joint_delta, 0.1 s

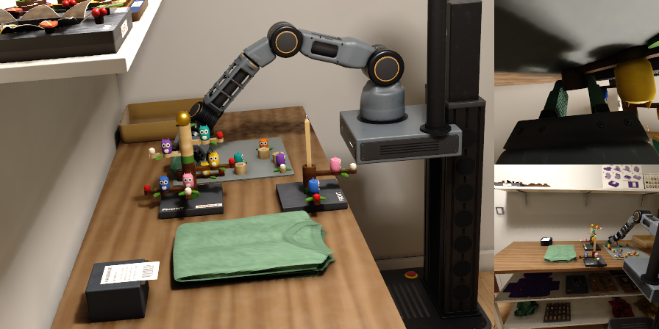R joints -3 64 71 76 39 -115, 695 150 859, 41 64 -65, -84 54 0, 35. Torso joints 524. Base. Camera 525 2159 1594, -1 -94 -34, -100 4 -8

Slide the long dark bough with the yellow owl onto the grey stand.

R500500500499500500490 B500500500
